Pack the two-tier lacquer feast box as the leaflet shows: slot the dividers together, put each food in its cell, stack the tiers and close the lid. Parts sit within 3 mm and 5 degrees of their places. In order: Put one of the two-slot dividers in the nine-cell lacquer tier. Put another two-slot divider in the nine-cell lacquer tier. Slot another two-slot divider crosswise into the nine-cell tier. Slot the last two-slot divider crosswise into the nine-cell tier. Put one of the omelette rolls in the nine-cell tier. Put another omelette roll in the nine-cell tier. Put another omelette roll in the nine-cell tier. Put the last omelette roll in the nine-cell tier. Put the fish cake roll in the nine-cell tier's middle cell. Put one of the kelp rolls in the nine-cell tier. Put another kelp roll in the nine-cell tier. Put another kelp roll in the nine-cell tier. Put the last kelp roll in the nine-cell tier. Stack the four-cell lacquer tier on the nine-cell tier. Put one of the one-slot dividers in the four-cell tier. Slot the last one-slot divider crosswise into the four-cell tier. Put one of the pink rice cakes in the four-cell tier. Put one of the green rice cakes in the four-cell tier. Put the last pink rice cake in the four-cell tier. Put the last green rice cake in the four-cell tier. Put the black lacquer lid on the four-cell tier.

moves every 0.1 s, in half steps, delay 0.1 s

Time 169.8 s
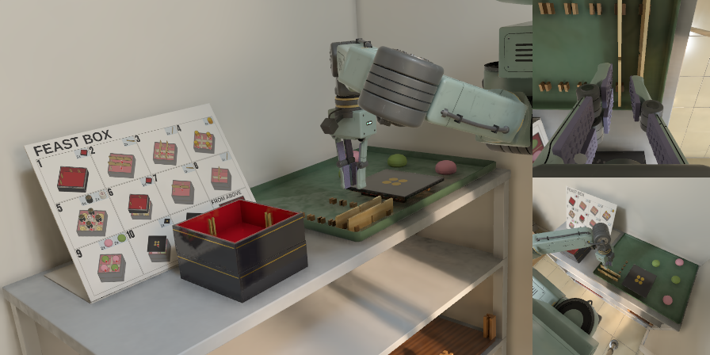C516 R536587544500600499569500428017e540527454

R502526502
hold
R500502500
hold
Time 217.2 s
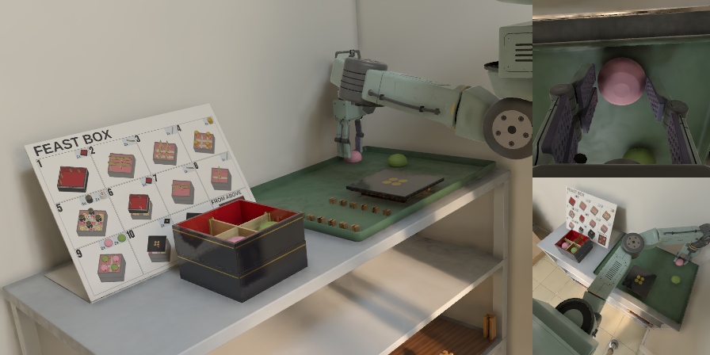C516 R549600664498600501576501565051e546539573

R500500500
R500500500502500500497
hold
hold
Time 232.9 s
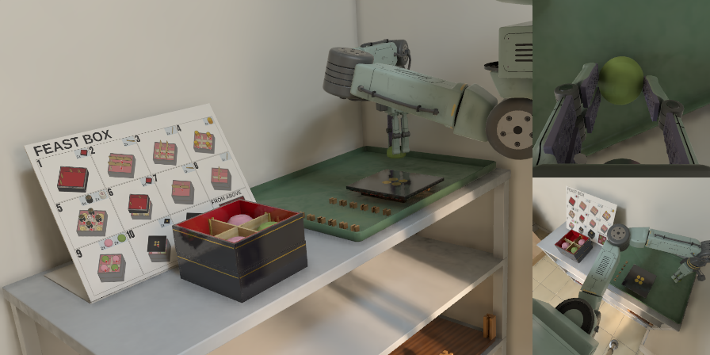C516 R577592642500600500478500598044e537532560

R477408470500480500500e497448466
R464410455498478500500e488452449
R451424438498478500500e478460434
R440440427500478500500e471466418
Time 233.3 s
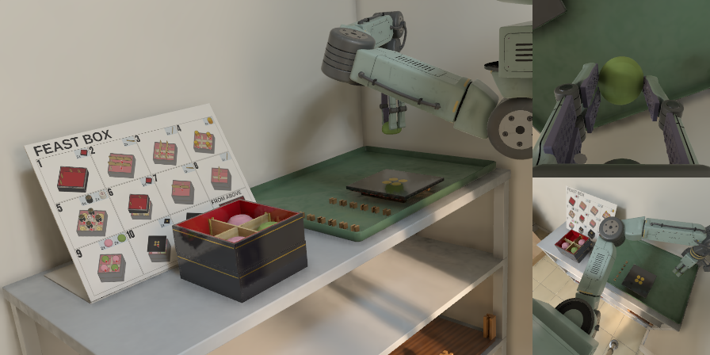C516 R572573636500600500465500594044e536522553

R433462417500478500500e466478408
R428478412498478498500e466486400
R426492408498478498500e468494398
R428498408498478500500e474500398
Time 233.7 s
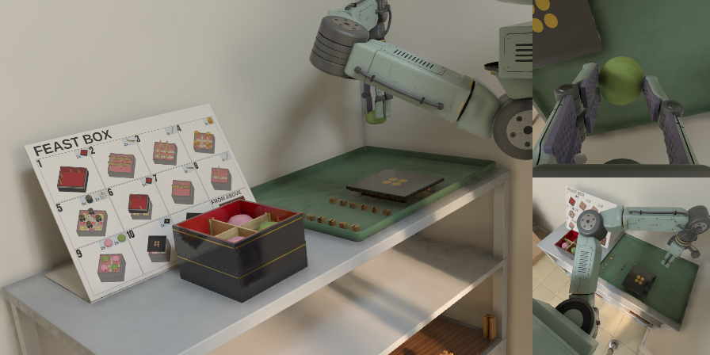C516 R559564619500600501450499587044e530517535

R428500410498480500500e480502399
R428502412498480500500e486504401
R428502410498478500500e492506400
R426502410498478500500e498508402
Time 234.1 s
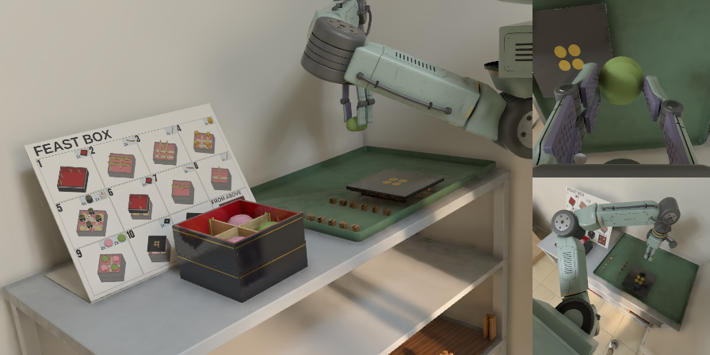C516 R544564600500600500438500578044e525517513

R426500410500478500500e502512404
R426500408500478500500e508510407
R428500408498478500500e513510411
R430500411498478500500e516510420
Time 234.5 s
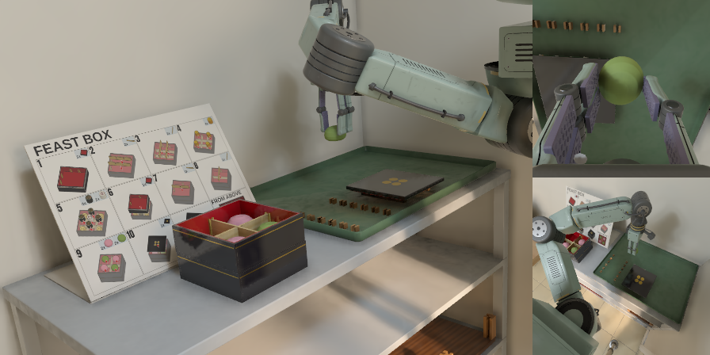C516 R529564581500600501426499567044e526519492

R428500412498478500500e520510424
R428500410498478500500e522512428
R426500408500478500500e524512432
R428500410500478500500e523512440
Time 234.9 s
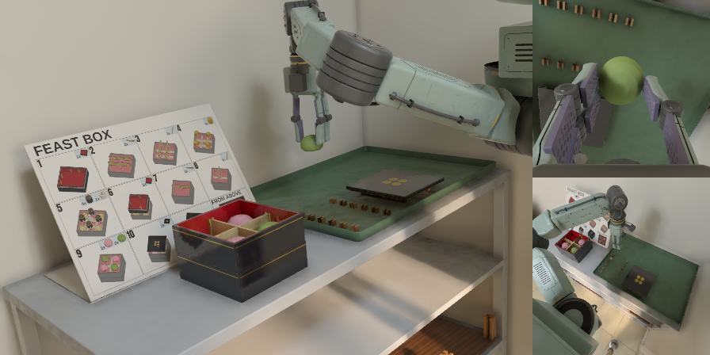C516 R514564562500600500416500554044e530522475

R426500410498478500500e524512446
R430500411498480500500e522510454
R428500412498480500500e523508458
R426500408500478500500e521508462
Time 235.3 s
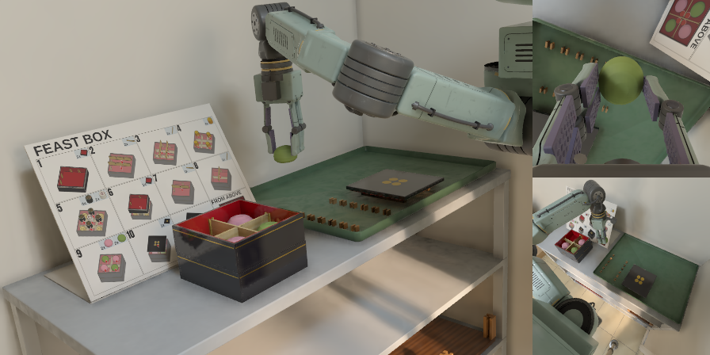C516 R499564544501600500409500541044e535524463

R430500411500478500500e517510468
R428500410498478502500e516506475
R428502410498478502500e512506481
R428504410498478500500e507506487
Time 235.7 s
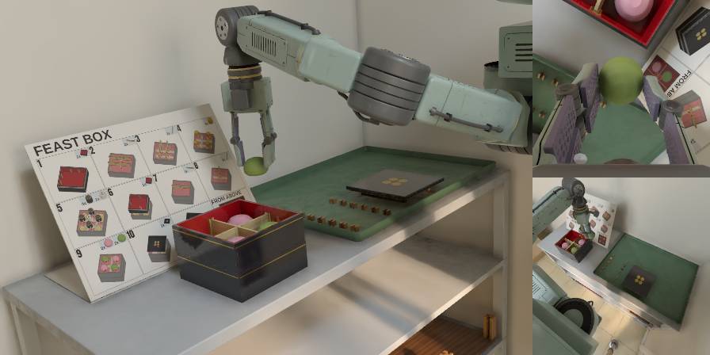C516 R484564524501600500403501526044e539526456

R428508412500478500500e503508492
R429512414500478502500e500508496
R437520421498480502500e496512498
R449526438498484502500e496514498
